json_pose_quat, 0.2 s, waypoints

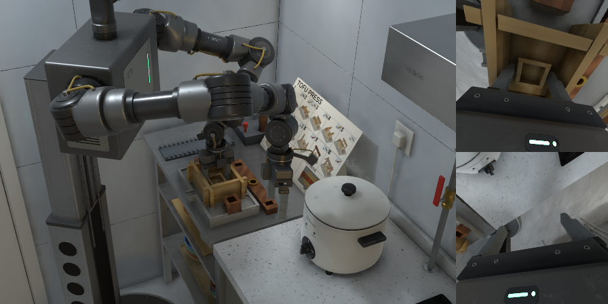R 541 -143 294, 1 -24 -97, 36 -91 22, 110. L 295 221 69, 0 0 -100, 81 58 0, 67. Base. Camera 672 -1393 1316, -17 81 -56, 98 21 0
{"right": {"position": [0.541, -0.143, 0.294], "rotation": [0.118, 0.976, 0.182, -0.016], "gripper": 0.110}, "left": {"position": [0.295, 0.221, 0.069], "rotation": [0.000, -0.456, -0.890, -0.001], "gripper": 0.067}, "base": [0.000, 0.000, 0.000]}

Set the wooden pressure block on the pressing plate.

{"right": {"position": [0.541, -0.144, 0.295]}, "left": {"position": [0.295, 0.224, 0.116], "rotation": [0.001, -0.451, -0.893, -0.002]}}
